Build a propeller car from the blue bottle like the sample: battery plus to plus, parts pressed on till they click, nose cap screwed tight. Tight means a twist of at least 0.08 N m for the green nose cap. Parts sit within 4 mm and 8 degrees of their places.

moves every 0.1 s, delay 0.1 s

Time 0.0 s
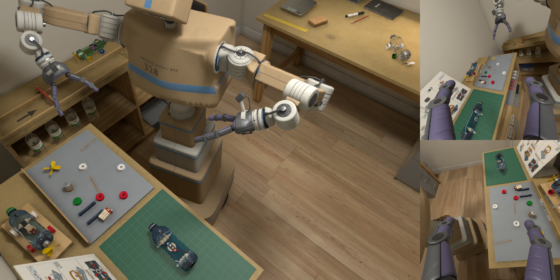C552 R380705452555571456427515434126t500426646i500574647e328668536 L496683402407536511526539588126t500575646i500426647e586685439

R500499501 L500499502
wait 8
Rt500501500i500499500 L500498501t500499500i500501500
R500497502t500512500i500488500 L500497501t500488500i500512500
R500496502 L500496502i500512500
Rt500510499i500489499 Lt500489500i500511500
R500498501t500507499i500490499 L500498502t500493500i500511500
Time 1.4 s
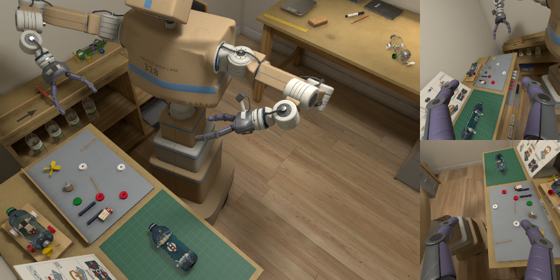C552 R380705452555571456427515434117t500433647i500567647e328668537 L496683401407536512526539588118t500567647i500433647e585685438

Rt500506500i500489500 Lt500494500i500510500
Rt500506500i500488500 Lt500495500i500504500
Rt500506500i500488498 Lt500495500i500503500
Rt500507500i500488494 Lt500496501i500514500
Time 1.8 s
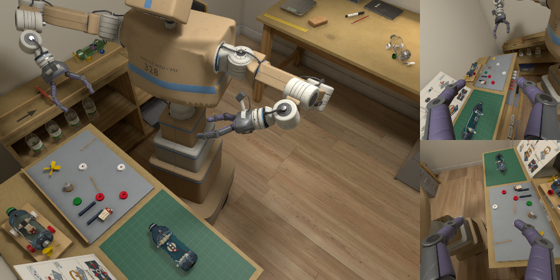C552 R380704452555571456427515434091t500443646i500551647e328667536 L496683402407536511526539588093t500556646i500446647e585685438

R500498502t500508500i500487488 L500498502t500500499i500502500
R500498503t500508500i500487486 L500497503t500499500i500501500
Rt500508496i500496493 Lt500499499i500494499
Rt500508493i500497495
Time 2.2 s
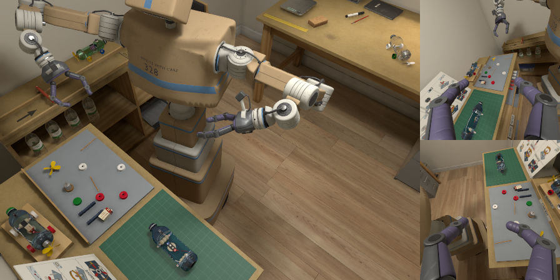C552 R380704452555571456427515434065t500453646i500534636e328667537 L496682402407536511526539588086t500554646i500451647e585685438

Rt500508490i500498498
Rt500511488i500501500 Li500499500
Rt500512496i500492497
Rt500498501i500499499
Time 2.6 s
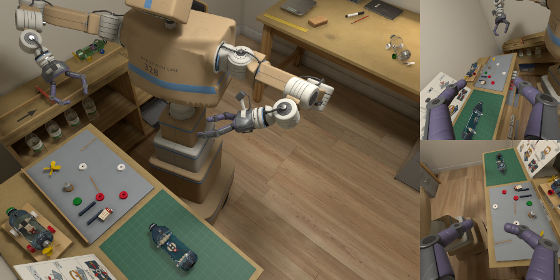C552 R380704452555571456427515434050t500465635i500531631e328667537 L496682402407536511526539588088t500552646i500448646e585685439

Rt500498499
R501496501t500499495 L500497502
R501489501t500504496i500498500e498502492 L500490502e496496494
R500481502t500509498i500486495e497502487 L500481502e492492490
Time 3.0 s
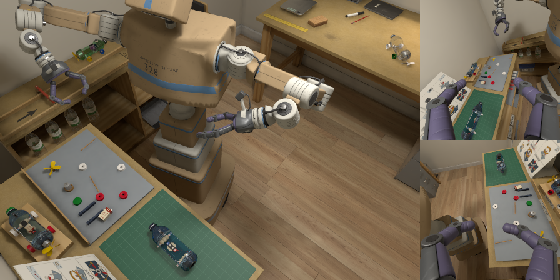C552 R380704452555571456427515434046t500467633i500530630e328667537 L496682402407536511526539588088t500552646i500448646e585685438

R500476502t500500501i500501500e497498486 L499475502e490487487
R500475501t500499499i500504501e498493486 L499475501e490485488
R500477501e499492487 L500477502e493484492
R500486501e499496490 L500486502e496488495
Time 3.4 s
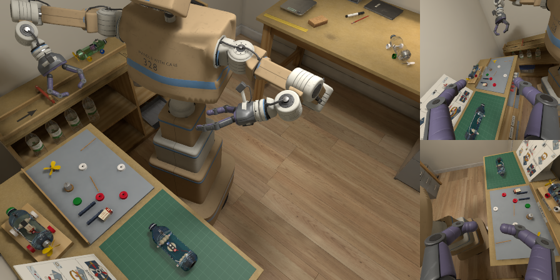C552 R380695452555571456427515434040t500470631i500526629e326667532 L496673402407536511526539588088t500552646i500448646e582680435

Re499502492 Le496497496
hold
hold
hold
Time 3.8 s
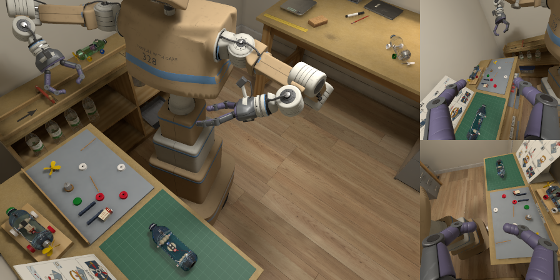C552 R380692452555571456427516434043t500470630i500530630e326666529 L496670402407536511526539588088t500552646i500448646e581677434

hold
B501502499
B504509497
B508519493
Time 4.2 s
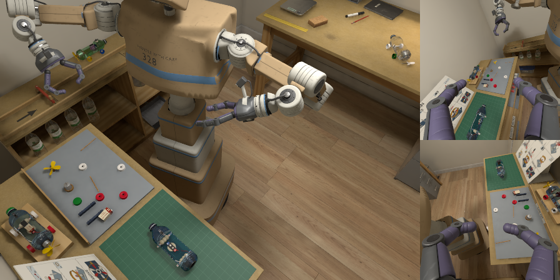C552 R380692452555571456427515434043t500470630i500530630e326666529 L496670402407536512526539588088t500552646i500448646e581677433

B513530488
B518540484
B522549482
B525557479
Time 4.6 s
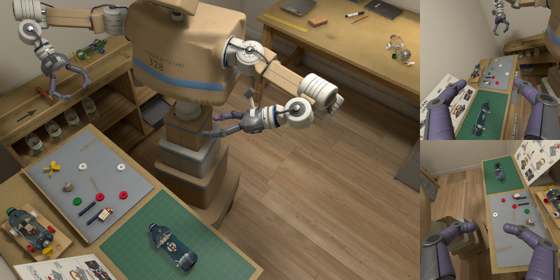C552 R386692446554571454425516436043t500470630i500530630e335666524 L501670393408536514529539587088t500552646i500448646e587677421

B527561477
B528563476
B529564476
B528562476
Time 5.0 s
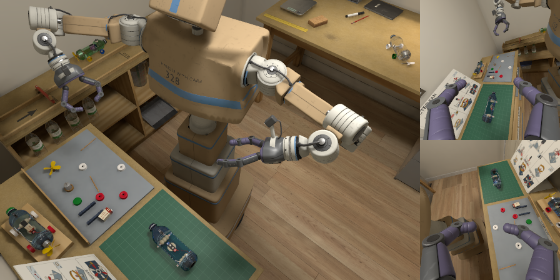C552 R402692429550571451420515442043t500470630i500530630e354666513 L512670367409536521535539585088t500552646i500448646e598677394

B526558477
B523552480
B520545483
B516537486
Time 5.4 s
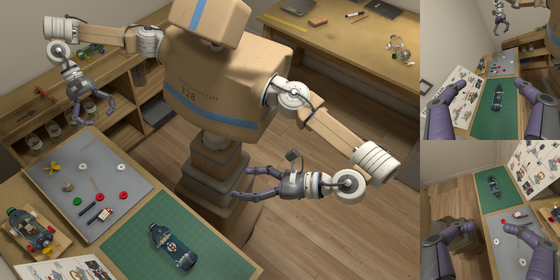C552 R414692415547571448417515447043t500470630i500530630e371666501 L520670346411536527540539583088t500552646i500448646e608677366

B511525491
B506514495
hold
hold
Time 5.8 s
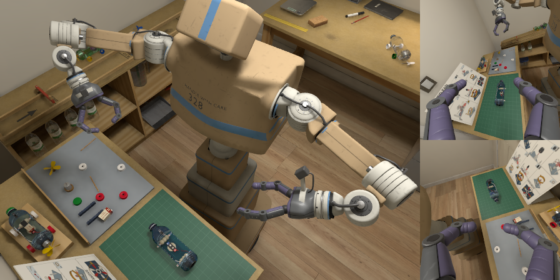C552 R418692408546571447416515449043t500470630i500530630e379666495 L523670337411536529542539582088t500552646i500448646e612677353

hold
hold
hold
hold
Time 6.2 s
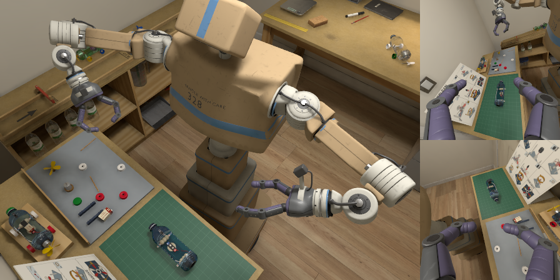C552 R418692409546571447416515449043t500470630i500530630e379666495 L523670338411536529542539582088t500552646i500448646e612677353

R500500500502502498500
R499503497505506494500
R498507492509511490500
R498510488513515487500e500500486 L500499502
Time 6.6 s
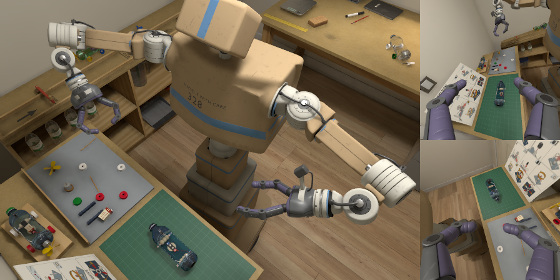C552 R418693408547571448414523454043t500470630i500530630e379666493 L523670338411536529542539582088t500552646i500448646e612677353

R498514485518520484500e500498483
R497519482522525481500e501499479
R495524479525529479500e501502476
R493530478529533478500e502502473
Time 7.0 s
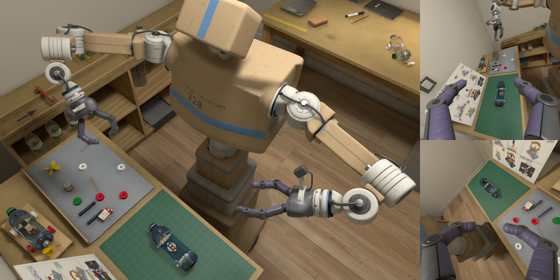C552 R417700401550573452415552491043t500470630i500530630e379666487 L523670338411536529542539582088t500552646i500448646e612677353

R492535478532537479500e503502471
R490539479534541480500e506502469
R487544480536545482500e507503467
R484547483536547484500e508503468
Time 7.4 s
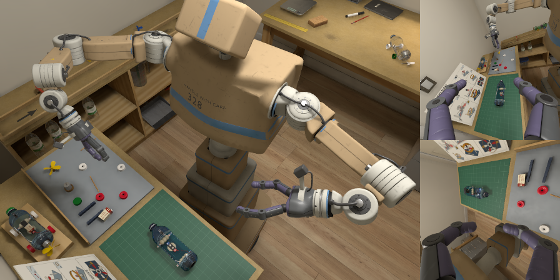C552 R413715391550577461447563557043t500470630i500530630e380667475 L523670338411536529542539582088t500552646i500448646e612678353

R481550485536550487500e509504467
R477549490533550491500e511506470
R474548493531551494500e512505471
R472544496528550497500e513505471
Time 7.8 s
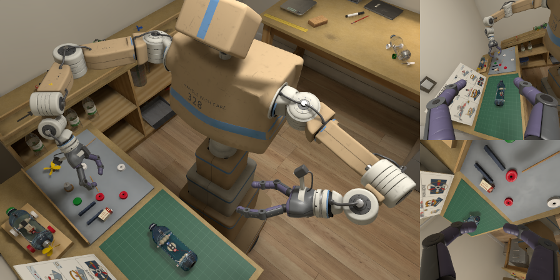C552 R404736386541586470513527595043t500470630i500530630e384669462 L523670338411536529542539582088t500552646i500448646e612677353

R470538498525549500500e516502472
R469532500521547503500e516503475
R468527501517544505500e514505477
R469521501513540506500e513503479
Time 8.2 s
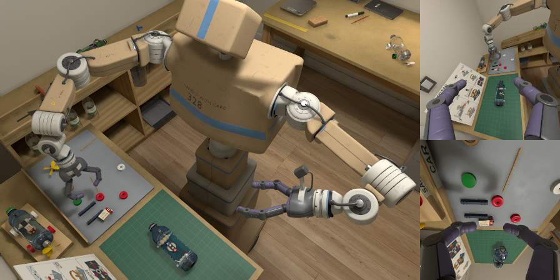C552 R393751385526594478566499575043t500470630i500530630e389670452 L523670338411536529542539582088t500552646i500448646e612678353

R472515502510534507500e514505481
R475510502507529507500e511504484
R480506501505523506500e511503486
R485504502503517504500e509503490 Le497499499
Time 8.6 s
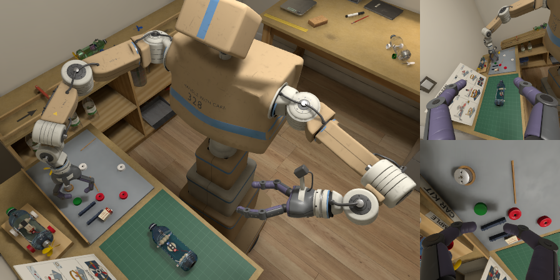C552 R379759385508599485596497530043t500470630i500530630e394672445 L523670338411536529542539582088t500552646i500448646e612677353

R491501502501511503500e505502494
hold
R500501503
R500498502500500500500
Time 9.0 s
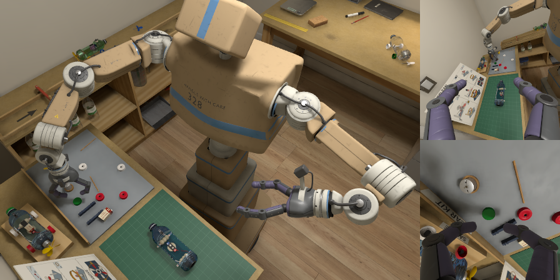C552 R376760385502599486599500516043t500470630i500530630e395672443 L523670338411536529542539582088t500552646i500448646e612677353

hold
R501499502
L499499502499500500500
L495502502497502501500
L489506501493504501500
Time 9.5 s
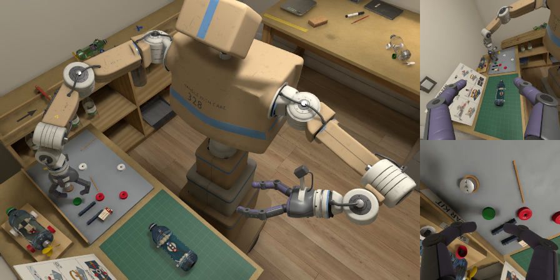C552 R376760385502599486599500516043t500470630i500530630e395672443 L523670338411536528542539582088t500552646i500448646e612677353

L483512500489507502500
L476517499484509502500
L470522500480512503500e480502487
L465526502476514504500e477503486
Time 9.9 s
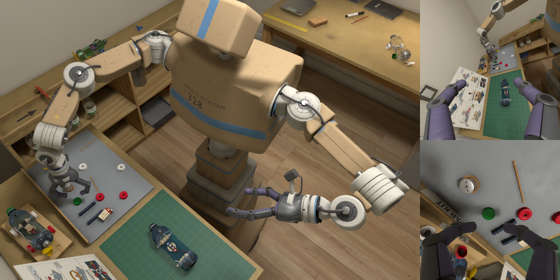C552 R376760385502599486599500516043t500470630i500530630e395672443 L516675337413538531548552571088t500552646i500448646e607679350

L461531504472517504500e473501485
L456537507468520504500e466501482
L454542510465523504500e463500484
L453546513461527504500e459497485
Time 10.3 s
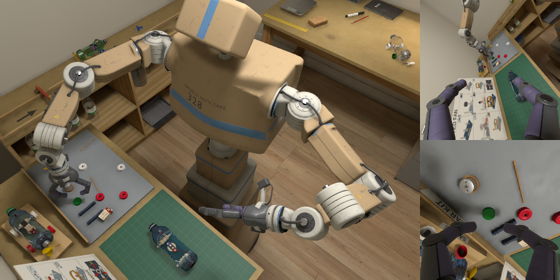C552 R376760385502599486599500516043t500470630i500530630e395672443 L501688338419546536557575534088t500552646i500448646e597679344

L456548515460529504500e458494486
L460551517458532503500e456494490
L465553517456535503500e456492492
L472553515457537502500e458487496
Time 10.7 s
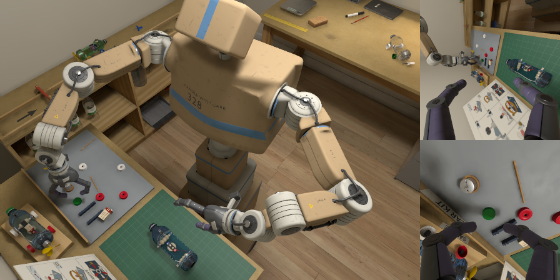C552 R376760385502599486599500516043t500470630i500530630e395672443 L483709344431561538551579465088t500552646i500448646e580678339

L479552511457539500500e457486498
L485550506458539499500e459485500
L491545501461539498500e462486502
L496539496463538497500e466485504
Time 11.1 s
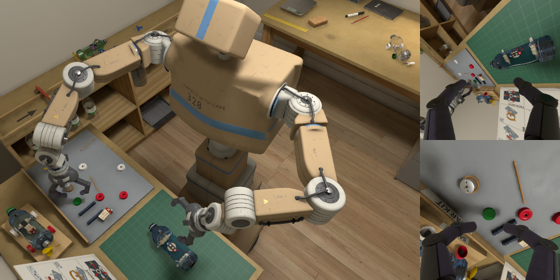C552 R376760385502599486599500517043t500470630i500530630e395672443 L474729348446578531519547414088t500552646i500448646e564673338

L500534492466536496500e468488506
L503527489471532495500e473489506
L504520487475528494500e476490506
L505515488480523494500e480491506
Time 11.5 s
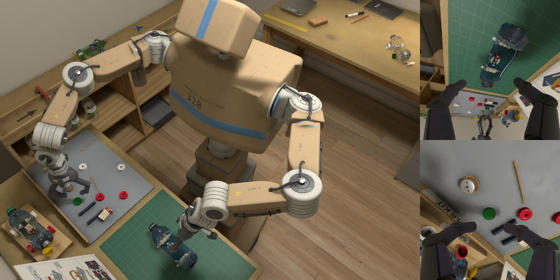C552 R376760385502599486599500516043t500470630i500530630e395672443 L473746345461591513469500405088t500552646i500448646e552667340

L504510490484518495500
L504506493490512497500
L503502496494506498500
L502500499498502500500
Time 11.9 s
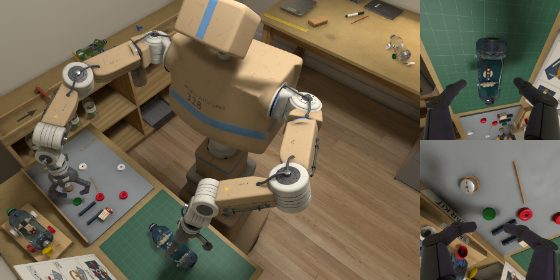C552 R376760385502599486599500517043t500470630i500530630e395672443 L474752339469595498442480421088t500552646i500448646e547665342

hold
hold
L501498502500500500500
R501500501 L500500501
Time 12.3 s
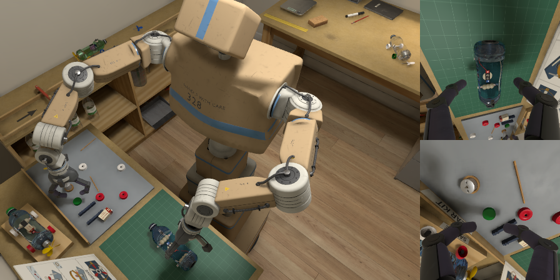C552 R376760385502599486599500516043t500470630i500530630e395672443 L474753339470595497439478424088t500552646i500448646e547665342

R501505501 L498505501
R501511501 L497511501
R501516501 L496515501
R500518500 L495517501
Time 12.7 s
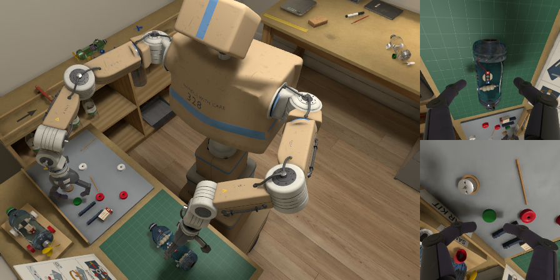C552 R375763385503599486599500517043t500470630i500530630e396674442 L473756339470595497439478424088t500552646i500448646e545666343

R501517500 L495517501
R502514500 L496513501
R502510501 L498509501
R502506501 L499505501
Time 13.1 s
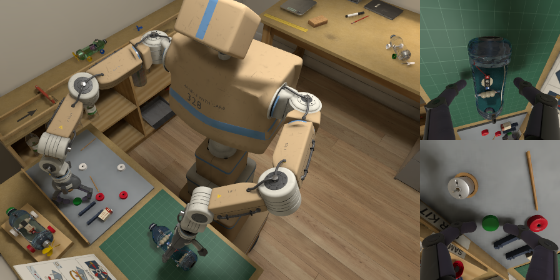C552 R375770384503599486599500517043t500470630i500530630e398679440 L471763339470595497439478424088t500552646i500448646e542671343

hold
L501500501
hold
Ri500501501
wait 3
Rt500499501i500501502
L502498500
hold
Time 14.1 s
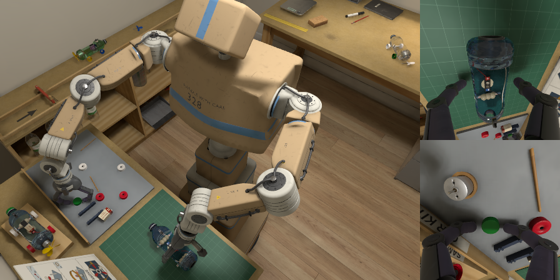C552 R375771384503599486599500517043t500470630i500530630e399681439 L471764339470595497439478424088t500552646i500448646e541672343

hold
L501499500
Ri500502502
Lt500496500i500504500
Lt500488500i500512500
Li500512500
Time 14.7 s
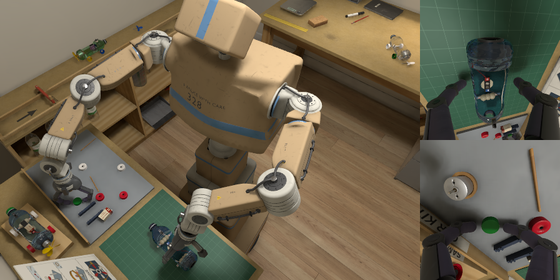C552 R375771384503599486599500517043t500469630i500529630e399681439 L471764338470595497439478424088t500552646i500448646e541672343

Ri500503502 Lt500492500i500512500
Lt500496500i500512500
Lt500497500i500512500
Lt500489500i500512500
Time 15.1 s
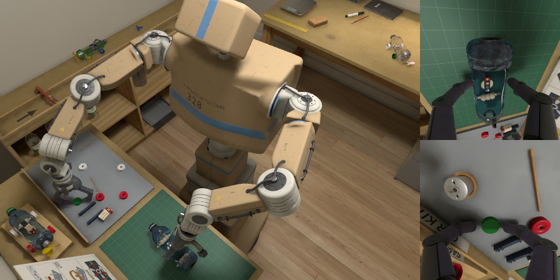C552 R375771384503599486599500517044t500469630i500529631e399681439 L471764338470595497439478424061t500540646i500463647e541672343

Lt500498500i500502500
Lt500491499i500511498
Lt500486497i500522494
Lt500482496i500527492
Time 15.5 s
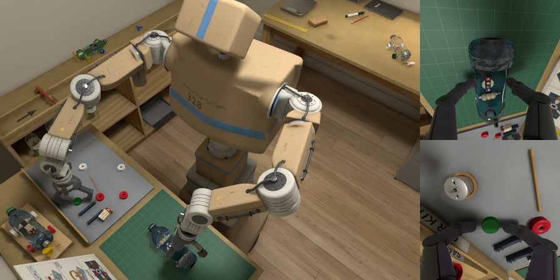C552 R375771384503599486599500517044t500469630i500529631e399681439 L471764338470595497439478424055t500538646i500467647e541672343

Rt500500501 Li500525492
Rt500501500i500504501 Lt500480496i500527492
hold
hold
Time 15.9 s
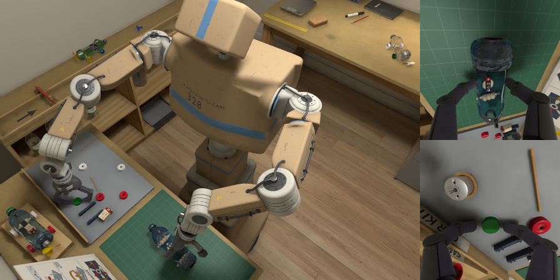C552 R375771384503599486599500517044t500470630i500530630e399681439 L471764338470595497439478424047t500534646i500470646e541672343

Rt500505500i500499501
Rt500506500i500496501
hold
Rt500503500i500495500
R501499502t500502500i500495500
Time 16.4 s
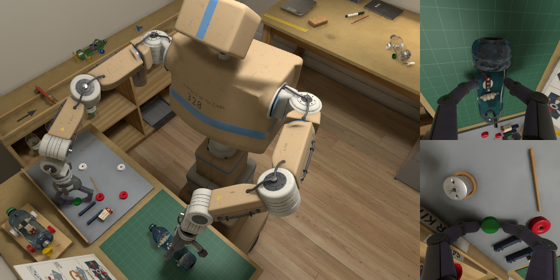C552 R375771384503599486599500517036t500475630i500528630e399681439 L471764338470595497439478424045t500533646i500471646e541672343

Ri500495500
Rt500497500i500496500
Ri500496500
R502498503i500496500
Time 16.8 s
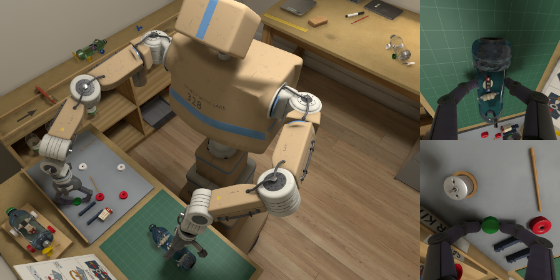C552 R375771384503599486599500517030t500477630i500523630e399681439 L471764338470595497439478424045t500533646i500472646e541672343

Ri500496501
Ri500496501
Ri500495500
Rt500503500i500499500
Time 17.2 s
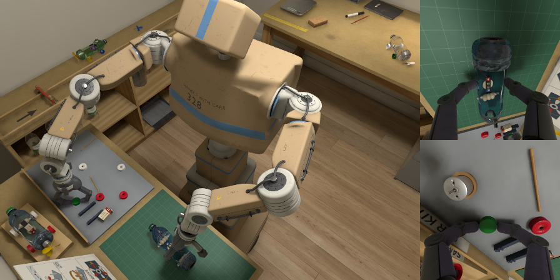C552 R375771384502599486599500516028t500473630i500518631e399680439 L471764338470595497439478424045t500533646i500472646e542672343

Rt500507498i500495497
Rt500509497i500491495
Rt500509497i500488494
Rt500509497i500487494
hold
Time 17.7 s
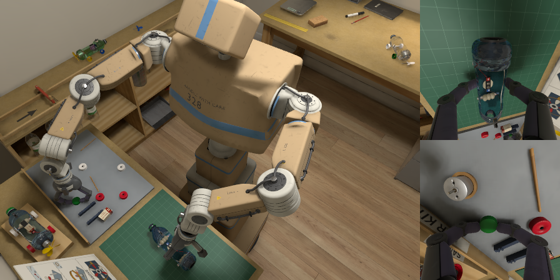C552 R375771384502599486599500517025t500477630i500518630e399680439 L471764338470595497439478424045t500533646i500472646e542672343

hold
hold
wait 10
R503498503
hold
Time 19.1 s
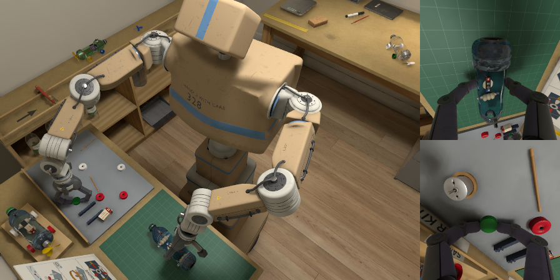C552 R375771384502599486599500517024t500477630i500518630e399680439 L471764338470595497439478424045t500533646i500472646e542672343

hold
hold
R502488502 L501490501
R503477502500499500500 L501481502
R506466502500495500500 L502473504502499505500
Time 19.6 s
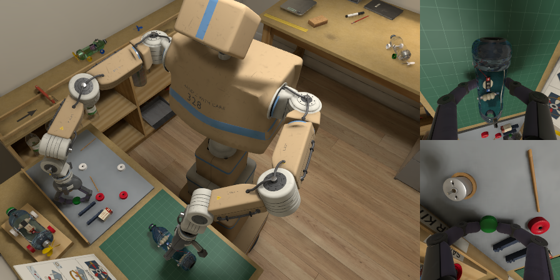C552 R375770384502599486599500517024t500477630i500518630e398679440 L471763338470595497439478424045t500533646i500472646e542672343

R511463502499489500500 L504472507506499510500
R522462500497477500500 L506474511510498518500e547502488
R532462498496465501500 L507477515514498524500e558512490
R541461496494455501500 L507479517516498527500
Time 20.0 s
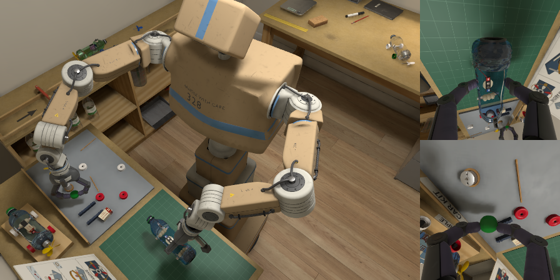C552 R379756384504599485595501532024t500477630i500518630e395669444 L471752341458591503443476421045t500533646i500472646e553669340

R546461496493449501500 L507481517516499527500
R546460496491448502500 L506480517517499527500
R546460496489447502500 L506480518518500527500
R545461496488449502500e508472503 L506482515516500524500
